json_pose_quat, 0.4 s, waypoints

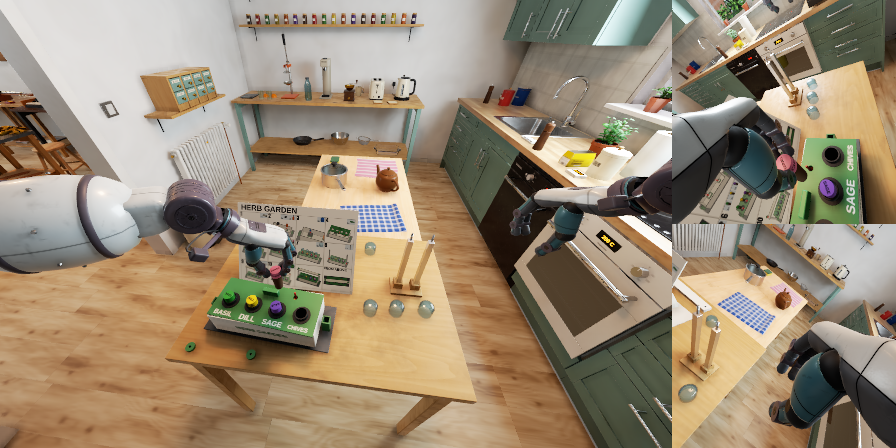R 596 -403 343, 0 0 -100, 98 18 0, 45, tips 21 25 153, 34 90 155, 9 91 155. L 508 213 242, 0 0 -100, -51 86 1, 20, tips 22 -35 153, 34 -75 155, 9 -76 154. Base. Camera 161 10 713, 75 9 -65, 12 -99 0
{"right": {"position": [0.596, -0.403, 0.343], "rotation": [0.001, -0.639, -0.770, 0.000], "gripper": 0.045, "thumb": [0.021, 0.025, 0.153], "index": [0.034, 0.090, 0.155], "middle": [0.009, 0.091, 0.155]}, "left": {"position": [0.508, 0.213, 0.242], "rotation": [0.001, 0.264, -0.965, -0.002], "gripper": 0.020, "thumb": [0.022, -0.035, 0.153], "index": [0.034, -0.075, 0.155], "middle": [0.009, -0.076, 0.154]}, "base": [0.000, 0.000, 0.000]}

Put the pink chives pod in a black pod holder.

{"right": {"position": [0.596, -0.404, 0.343], "rotation": [0.000, -0.638, -0.770, 0.000], "index": [0.034, 0.091, 0.155]}, "left": {"position": [0.474, 0.147, 0.211], "rotation": [0.000, 0.232, -0.973, 0.000], "gripper": 0.006, "thumb": [0.023, -0.044, 0.151], "index": [0.033, -0.070, 0.154], "middle": [0.009, -0.074, 0.154]}, "base": [-0.001, 0.000, 0.000]}
